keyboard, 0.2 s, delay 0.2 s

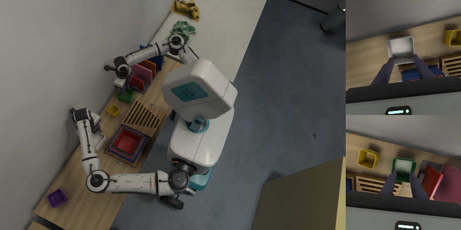R -168 1220 732, 0 100 0, 35 0 94, 39. L -303 1206 427, 1 100 0, 48 0 88, 63. Base. Camera 2172, 9 90 43, 99 -10 0

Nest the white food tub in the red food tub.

L> a2 f1 w1 x11
